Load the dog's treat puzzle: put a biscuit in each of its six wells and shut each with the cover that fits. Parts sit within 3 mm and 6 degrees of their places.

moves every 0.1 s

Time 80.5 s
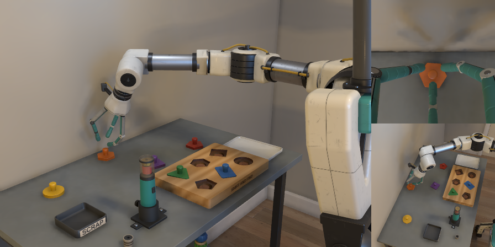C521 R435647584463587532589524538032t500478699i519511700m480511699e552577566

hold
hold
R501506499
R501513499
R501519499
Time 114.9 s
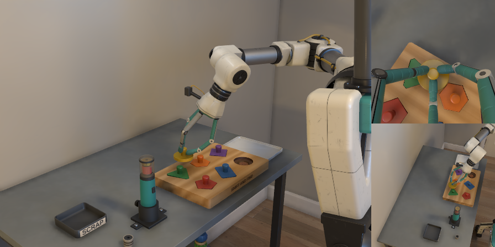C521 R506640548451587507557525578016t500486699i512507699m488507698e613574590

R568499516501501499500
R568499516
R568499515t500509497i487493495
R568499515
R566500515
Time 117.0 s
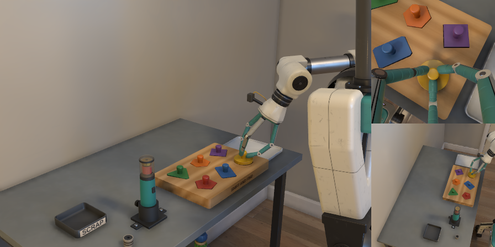C521 R552649560453588509558524578016t500486699i512507699m487507698e672575572

R500505498
R500504498
R500504498
hold
R500501499
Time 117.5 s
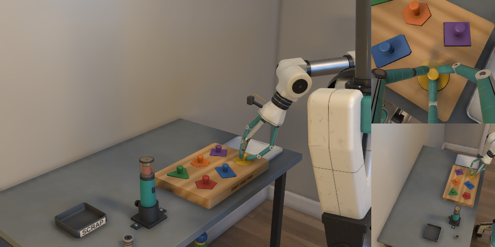C521 R552651559452588509558524578016t500486699i512507699m487507698e672575573

hold
Ri486493495m512493496
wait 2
Rt500504499i493497498m506496498
Rt500499500i500499500m500500499
Ri501500500m499500500
Rt500499500i501501500m499501500
Rt500498500i502501500m498501500
Rt500498500i502502500m498502500
Rt500491500i508505500m492505500
Rt500491500i508505500m492505501
Rt500493500
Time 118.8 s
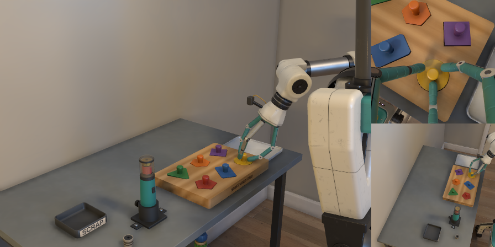C521 R552651560452588509558524578034t500476699i521512699m481511698e672575573

Ri503502500m494503502
R502491498t500499501m493504502
R505475497m492504502
R505460497500501500500m493504502
R503450496500503500500m499500500
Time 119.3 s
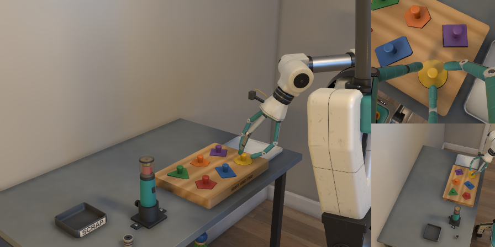C521 R553645559453588509559524577044t500473700i524514699m474515700e674575571

R497447496500506500500m502499499
R491444494500509499500
R484444492499510499500m502499500
R476447489499511499500e453489528
R470457487500510499500e445484529
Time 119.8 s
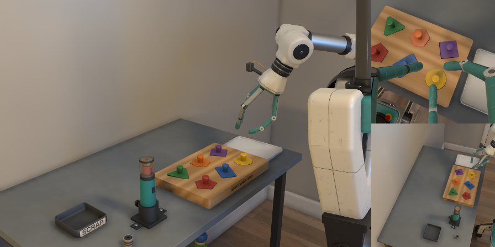C521 R549623558455588514568524570042t500473700i524514699m476514700e664572578

R466469485500509499500e444482527
R469482486500507499500
R474491489500505500500
R483495492
R491497495
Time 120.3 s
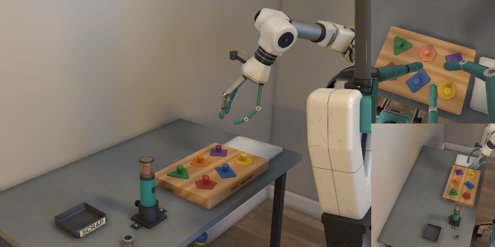C521 R537615553457588518574524563042t500473700i524514699m476514700e642566586

hold
hold
hold
hold
hold
